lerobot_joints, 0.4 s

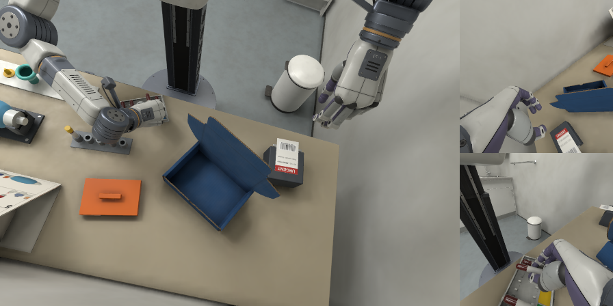R joints 55 13 -75 76 104 -93 -48, 370 14 841, -49 -27 -83, -48 88 0, 1, tips 15 35 125, 16 59 126, 6 44 68, -10 42 60, -21 41 55. L joints 11 106 14 111 99 -73 25, 459 424 1214, 0 0 -100, -100 0 0, 30, tips 15 -24 124, 24 -69 125, 7 -70 125, -10 -40 66, -21 -39 60. Torso joints 710. Camera 745 222 1612, -34 10 -93, -20 96 18
{"right_j1.pos": 54.9, "right_j2.pos": 13.1, "right_j3.pos": -74.8, "right_j4.pos": 75.6, "right_j5.pos": 103.9, "right_j6.pos": -93.2, "right_j7.pos": -48.1, "right_grip.pos": 1, "right_thumb_x.pos": 15.1, "right_thumb_y.pos": 35.4, "right_thumb_z.pos": 124.8, "right_index_x.pos": 15.6, "right_index_y.pos": 59.1, "right_index_z.pos": 125.9, "right_middle_x.pos": 6.4, "right_middle_y.pos": 43.8, "right_middle_z.pos": 67.7, "right_ring_x.pos": -9.9, "right_ring_y.pos": 41.9, "right_ring_z.pos": 60.3, "right_little_x.pos": -21.2, "right_little_y.pos": 40.6, "right_little_z.pos": 54.6, "left_j1.pos": 10.7, "left_j2.pos": 106.1, "left_j3.pos": 13.8, "left_j4.pos": 110.8, "left_j5.pos": 99.2, "left_j6.pos": -72.7, "left_j7.pos": 24.9, "left_grip.pos": 31, "left_thumb_x.pos": 14.7, "left_thumb_y.pos": -24.4, "left_thumb_z.pos": 124.4, "left_index_x.pos": 23.6, "left_index_y.pos": -69.0, "left_index_z.pos": 125.2, "left_middle_x.pos": 6.7, "left_middle_y.pos": -69.5, "left_middle_z.pos": 125.2, "left_ring_x.pos": -9.7, "left_ring_y.pos": -40.3, "left_ring_z.pos": 66.1, "left_little_x.pos": -21.4, "left_little_y.pos": -39.3, "left_little_z.pos": 59.6, "t1.pos": 710.1}

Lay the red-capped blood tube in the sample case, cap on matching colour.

{"right_j1.pos": 53.0, "right_j2.pos": 15.0, "right_j3.pos": -74.7, "right_j4.pos": 78.3, "right_j5.pos": 100.5, "right_j6.pos": -88.7, "right_j7.pos": -49.8, "right_grip.pos": 0, "right_thumb_x.pos": 15.4, "right_thumb_y.pos": 41.2, "right_thumb_z.pos": 122.9, "right_index_x.pos": 16.7, "right_index_y.pos": 53.5, "right_index_z.pos": 124.1, "right_middle_x.pos": 6.4, "right_middle_y.pos": 43.9, "right_middle_z.pos": 67.1, "right_ring_x.pos": -10.0, "right_ring_y.pos": 41.6, "right_ring_z.pos": 59.7, "right_little_x.pos": -21.2, "right_little_y.pos": 40.5, "right_little_z.pos": 54.2, "left_j1.pos": 10.7, "left_j2.pos": 106.0, "left_j3.pos": 13.8, "left_j4.pos": 110.7, "left_j5.pos": 99.2, "left_j6.pos": -72.7, "left_j7.pos": 24.9, "left_grip.pos": 31, "left_thumb_x.pos": 14.7, "left_thumb_y.pos": -24.8, "left_thumb_z.pos": 123.9, "left_index_x.pos": 23.7, "left_index_y.pos": -68.4, "left_index_z.pos": 124.9, "left_middle_x.pos": 6.3, "left_middle_y.pos": -69.0, "left_middle_z.pos": 124.8, "left_ring_x.pos": -9.7, "left_ring_y.pos": -40.4, "left_ring_z.pos": 66.0, "left_little_x.pos": -20.9, "left_little_y.pos": -39.3, "left_little_z.pos": 59.0, "t1.pos": 710.1}
